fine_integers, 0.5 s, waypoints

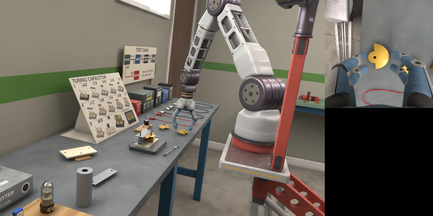R 588 -291 42, 0 -1 -100, 98 22 0, 55, tips 18 -36 147, 18 36 147, -18 36 147, -18 -36 147. Base. Camera 281 1070 442, 29 -93 -22, -94 -32 9
58783,-29139,4185,19566,24492,-25,5532,1847,-3581,14692,1842,3551,14690,-1842,3572,14674,-1842,-3568,14682,0,0,0

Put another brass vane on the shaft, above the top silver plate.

58824,-29167,1571,19497,24546,-25,5547,1847,-3577,14697,1842,3587,14694,-1842,3581,14697,-1842,-3604,14686,2,-6,0
